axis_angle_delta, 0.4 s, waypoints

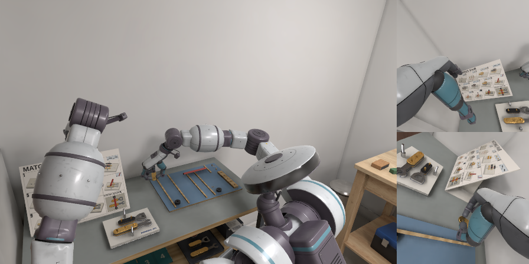R 829 8 91, 9 -11 -99, 50 87 -5, 7, tips 25 38 133, 26 75 136, 9 55 80. L 659 397 449, 24 -8 -97, -97 -4 -24, 119, tips 22 14 152, 30 -130 154, 6 -130 154. Base. Camera -163 690 884, 64 -65 -40, -70 -71 3

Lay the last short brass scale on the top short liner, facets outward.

right position: -2.0 3.4 -0.1; rotation: 0.00 0.09 1.00 17.4; gripper: 0.0; thumb: 0.0 1.4 -0.5; index: 0.3 -1.5 -0.8; middle: 0.0 0.1 -0.1
left position: 0.0 0.0 0.0
base: 0.0 0.0 0.0
